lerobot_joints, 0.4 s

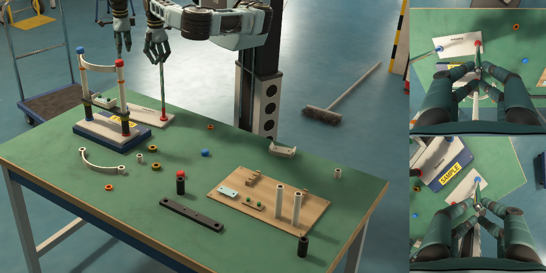R joints 112 53 -109 117 101 -83 161, 422 -190 1025, 0 0 -100, -19 -98 0, 9, tips 18 -13 131, 19 13 130, -19 6 129, -19 -7 129. L joints 99 17 -93 110 -82 87 -151, 349 -18 1025, -1 0 -100, -43 90 0, 9, tips 19 13 131, 19 -12 131, -19 -6 128, -19 7 128. Torso joints 729. Base. Camera 1052 1641 1787, -41 -75 -52, -88 48 0
{"right_j1.pos": 112.0, "right_j2.pos": 53.1, "right_j3.pos": -109.3, "right_j4.pos": 116.6, "right_j5.pos": 100.8, "right_j6.pos": -82.9, "right_j7.pos": 161.4, "right_grip.pos": 8, "right_thumb_x.pos": 18.4, "right_thumb_y.pos": -12.8, "right_thumb_z.pos": 130.9, "right_index_x.pos": 18.6, "right_index_y.pos": 12.7, "right_index_z.pos": 130.4, "right_middle_x.pos": -18.6, "right_middle_y.pos": 6.3, "right_middle_z.pos": 129.0, "right_ring_x.pos": -18.6, "right_ring_y.pos": -7.1, "right_ring_z.pos": 129.3, "left_j1.pos": 99.1, "left_j2.pos": 16.5, "left_j3.pos": -92.7, "left_j4.pos": 110.4, "left_j5.pos": -81.6, "left_j6.pos": 86.9, "left_j7.pos": -151.4, "left_grip.pos": 8, "left_thumb_x.pos": 19.0, "left_thumb_y.pos": 12.8, "left_thumb_z.pos": 130.9, "left_index_x.pos": 18.6, "left_index_y.pos": -12.1, "left_index_z.pos": 130.9, "left_middle_x.pos": -18.6, "left_middle_y.pos": -5.9, "left_middle_z.pos": 128.3, "left_ring_x.pos": -18.6, "left_ring_y.pos": 6.5, "left_ring_z.pos": 128.4, "t1.pos": 729.2, "forward.pos": 0.0, "left.pos": 0.0, "turn_left.pos": 0.0}

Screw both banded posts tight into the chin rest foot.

{"right_j1.pos": 112.0, "right_j2.pos": 53.0, "right_j3.pos": -109.3, "right_j4.pos": 116.4, "right_j5.pos": 100.8, "right_j6.pos": -82.9, "right_j7.pos": 161.3, "right_grip.pos": 0, "right_thumb_x.pos": 18.7, "right_thumb_y.pos": -7.6, "right_thumb_z.pos": 129.0, "right_index_x.pos": 16.6, "right_index_y.pos": 4.5, "right_index_z.pos": 127.6, "right_middle_x.pos": -18.6, "right_middle_y.pos": 3.2, "right_middle_z.pos": 127.5, "right_ring_x.pos": -18.6, "right_ring_y.pos": -3.8, "right_ring_z.pos": 127.9, "left_j1.pos": 98.4, "left_j2.pos": 15.8, "left_j3.pos": -92.2, "left_j4.pos": 109.3, "left_j5.pos": -82.1, "left_j6.pos": 87.4, "left_j7.pos": -162.5, "left_grip.pos": 0, "left_thumb_x.pos": 18.3, "left_thumb_y.pos": 4.6, "left_thumb_z.pos": 127.6, "left_index_x.pos": 18.6, "left_index_y.pos": -2.2, "left_index_z.pos": 126.9, "left_middle_x.pos": -18.6, "left_middle_y.pos": -1.9, "left_middle_z.pos": 126.3, "left_ring_x.pos": -18.6, "left_ring_y.pos": 3.6, "left_ring_z.pos": 127.4, "t1.pos": 729.1, "forward.pos": 0.0, "left.pos": -0.1, "turn_left.pos": 0.0}
